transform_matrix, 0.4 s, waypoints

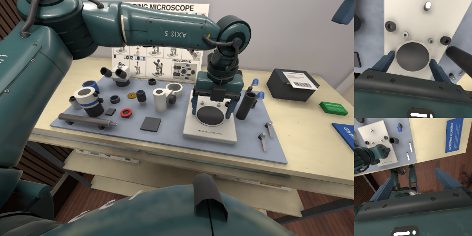R 355 -219 1155, 0 0 -100, 0 -100 0, 110. L 427 -38 895, 0 0 -100, -1 -100 0, 92. Base. Head 10 46. Camera 109 14 1184, 68 12 -72, 17 -99 0
right matrix: 1.000 0.000 0.000 0.355 0.000 -1.000 0.000 -0.219 0.000 0.000 -1.000 1.155; gripper: 0.110
left matrix: 1.000 -0.008 0.001 0.427 -0.008 -1.000 0.001 -0.038 0.001 -0.001 -1.000 0.895; gripper: 0.092
base: 0.000 0.000 0.000
head: 0.173 0.802

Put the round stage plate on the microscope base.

right matrix: 1.000 0.000 0.000 0.354 0.000 -1.000 0.000 -0.219 0.000 0.000 -1.000 1.155
left matrix: 1.000 -0.008 0.001 0.427 -0.008 -1.000 0.002 -0.037 0.001 -0.002 -1.000 0.898
head: 0.171 0.801
